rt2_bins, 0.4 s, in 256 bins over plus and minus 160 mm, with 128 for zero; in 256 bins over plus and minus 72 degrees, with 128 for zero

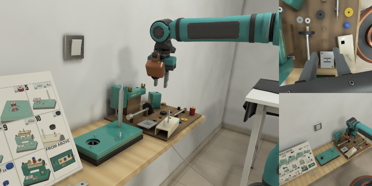R 530 33 184, 5 -16 -99, -95 -31 0, 32. Base. Camera -19 846 405, 61 -75 -27, -76 -65 7

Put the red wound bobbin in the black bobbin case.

0 165 92 75 127 127 160 180 128 128 128
